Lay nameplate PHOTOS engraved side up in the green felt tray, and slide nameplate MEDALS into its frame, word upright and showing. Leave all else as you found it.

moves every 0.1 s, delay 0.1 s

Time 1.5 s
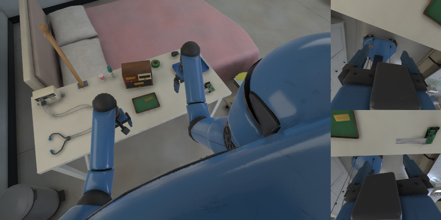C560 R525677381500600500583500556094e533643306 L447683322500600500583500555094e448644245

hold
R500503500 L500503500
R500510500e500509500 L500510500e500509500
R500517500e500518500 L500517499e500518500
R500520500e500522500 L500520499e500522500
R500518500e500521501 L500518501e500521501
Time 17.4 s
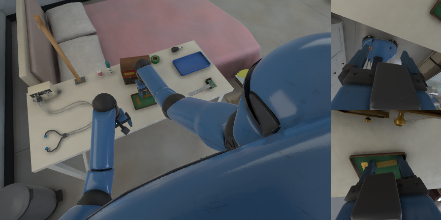C560 R472708391500600501589500546065e509629322 L447683322500600500583500555094e447644245

hold
hold
hold
hold
hold
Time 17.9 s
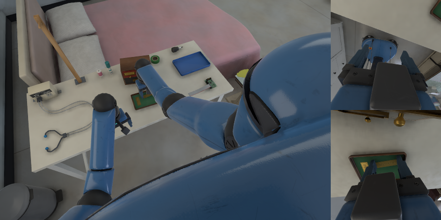C560 R472708391500600501589500546060e509628323 L447683322500600500583500555094e447644245

hold
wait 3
R500509499502500501500
R500509499504500502500
R500508500506500503500
R500508500508500504500
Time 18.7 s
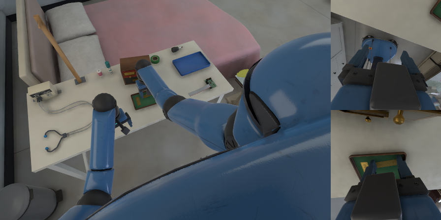C560 R472708391498600505589500546060e511632319 L447682322500600500583500555094e447644245

R500508499510500505500
R501507499511500506500
R501503499507500504500
R501500499
R500497500
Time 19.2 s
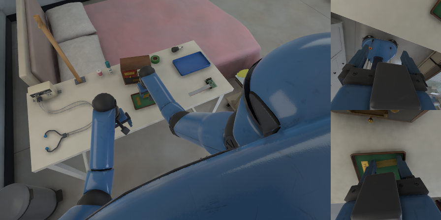C560 R473707390490598519589500546060e516639310 L447682322500600500583500555094e447644245

R500495500
R500493499
R500493499
hold
hold
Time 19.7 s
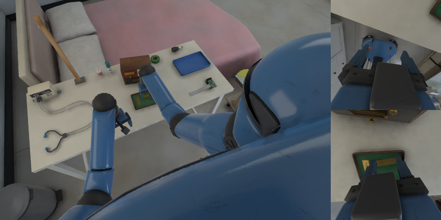C560 R473704390490598519589500546058e516640308 L447682322500600500583500555094e448644245

R500500500
hold
hold
hold
hold
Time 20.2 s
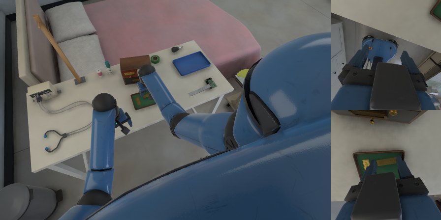C560 R473704390490598519589500546058e516640308 L447683322500600500583500555094e448644245

hold
R500500500500500500507
hold
hold
hold
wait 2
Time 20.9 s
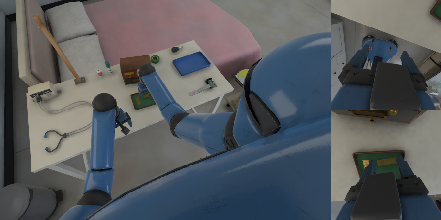C560 R473704390490598519589500546065e516640308 L447683322500600500583500555094e448644245

R500501500498500499500
R500503500492500496500
R499503501490500495500
R499502500494500497500
hold
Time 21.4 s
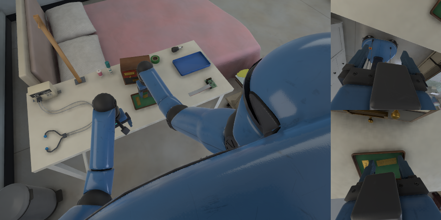C560 R473706390495599509589500546065e513635315 L447683322500600500583500555094e448644244

hold
hold
R501499500
hold
hold
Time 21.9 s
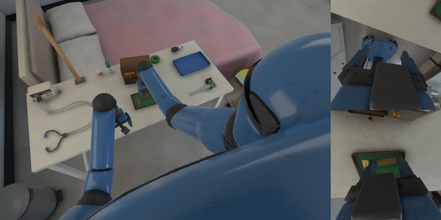C560 R473705390495599509589500546065e513635315 L447683322500600500583500555094e448644245

hold
hold
hold
hold
hold
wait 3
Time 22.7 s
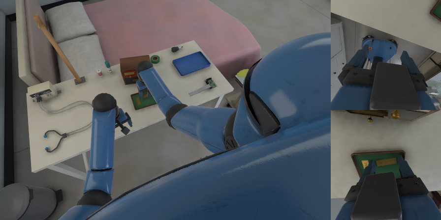C560 R473705390495599509589500546065e513635315 L447683322500600500583500555094e448644245

hold
R500502500497500498500
R499504500495500497500
R499504501495500497500
R500504501496500498500
R500502500497500499500
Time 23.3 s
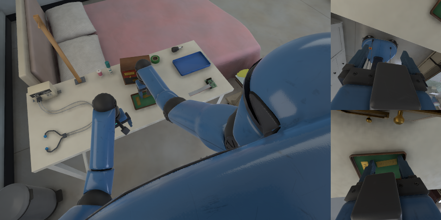C560 R473707390499600503589500546065e510631319 L447683322500600500583500555094e448644245

R500502499
R500503499
R501505499
R501507500
R501508500500500500493
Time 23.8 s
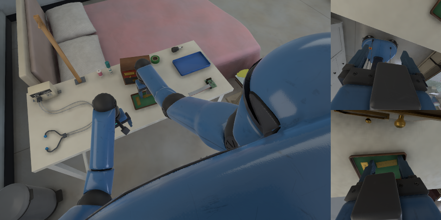C560 R472708391500600501589500546065e509628323 L447682322500600500583500555094e448644245

hold
hold
R501509499
R501509499
hold
hold
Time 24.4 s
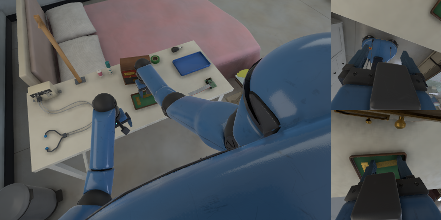C560 R472708391500600501589500546060e509628323 L447683322500600500583500555094e447644246

hold
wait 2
R501508499502500501500
R501508499504500502500
R501508499506500503500
R501508499508500504500 L500500501
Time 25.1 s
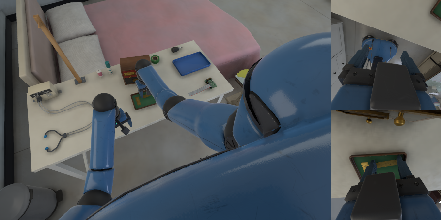C560 R472707391497600506589500546060e511632319 L447682322500600500583500555094e447644245

R501507499510500505500
R501506499510500505500
R501503499507500503500
R501499499
R500497500
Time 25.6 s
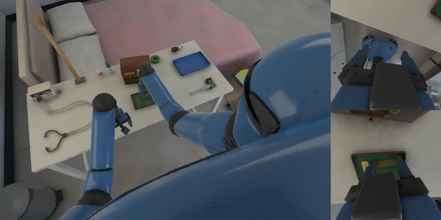C560 R473707390491598519589500546060e516639309 L447682322500600500583500555094e448644245

R500494500
R500493499
R500494499
hold
hold
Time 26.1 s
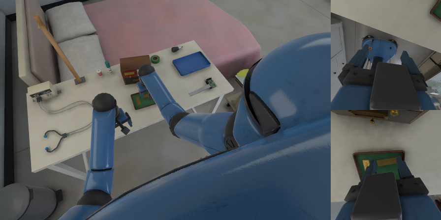C560 R473704390491598520589499546058e516639309 L447682322500600500583500555094e448644245

hold
hold
hold
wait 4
R500500500500500500507
hold
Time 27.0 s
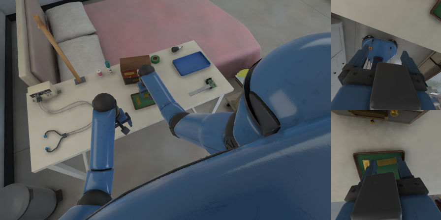C560 R473704390491598519589499546058e516639309 L447683322500600500583500555094e448644245

hold
hold
hold
hold
R500501500497500499500
R500503500491500496500
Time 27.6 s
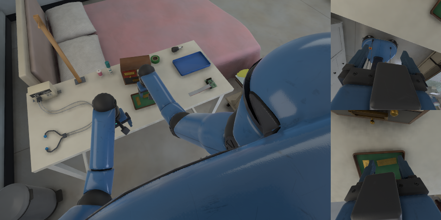C560 R473704390491598520589499546065e516639309 L447683322500600500583500555094e448644245

R500503501490500495500
hold
hold
R501500499
hold
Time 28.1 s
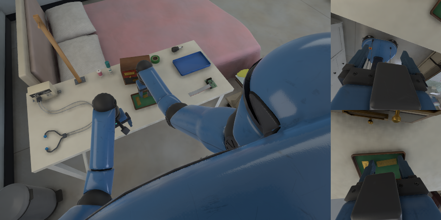C560 R473705390496599509589500546065e513634315 L447683322500600500583500555094e448644244

hold
hold
hold
hold
hold
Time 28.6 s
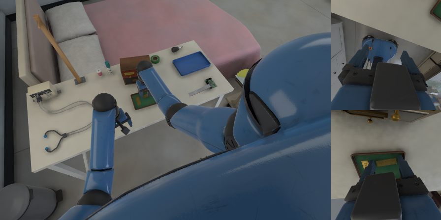C560 R473706390496599509589500546065e513634315 L447683322500600500583500555094e448644245

hold
hold
hold
R500502500497500499500
R500504499495500498500
R500503500495500498500
